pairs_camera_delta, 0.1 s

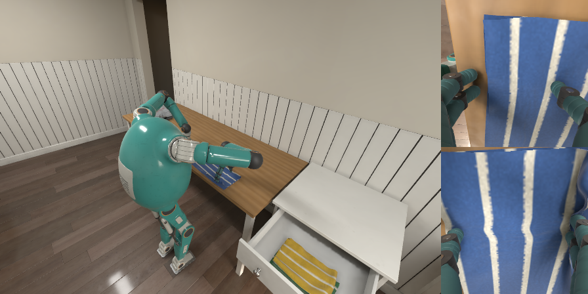R 26 199 1301, -5 86 52, -70 34 -62, 126, tips 0 -74 146, 12 75 147, -12 73 148. L -269 60 1503, -5 85 52, 70 -34 62, 89, tips 0 54 145, 12 -53 146, -12 -51 147. Base. Camera 1666, 5 -85 -52

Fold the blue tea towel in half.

R: position x=-2 y=+4 z=-2 rotation rx=-0.4 ry=+0.2 rz=-0.3 grip=-1 thumb thumb_x=+0 thumb_y=+0 thumb_z=+0 index index_x=+0 index_y=+1 index_z=-1 middle middle_x=+0 middle_y=+5 middle_z=-2 | L: position x=-2 y=+2 z=+0 rotation rx=-0.5 ry=-0.3 rz=+0.4 grip=+1 thumb thumb_x=+0 thumb_y=-1 thumb_z=+0 index index_x=+0 index_y=-1 index_z=+0 middle middle_x=+0 middle_y=-3 middle_z=+0 | base forward=+0 left=+0 turn_left=+0.0
